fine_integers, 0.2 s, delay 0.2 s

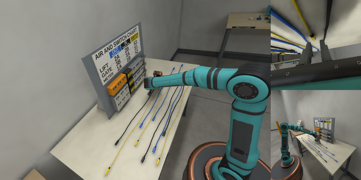R 600 -444 33, -13 -75 -65, 99 -17 0, 22. Camera 409 413 756, 34 -68 -65, -93 -34 -13
59952,-44373,3345,18762,15787,-8630,2164

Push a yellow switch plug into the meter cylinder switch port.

59850,-44656,1582,18755,15778,-8637,2164
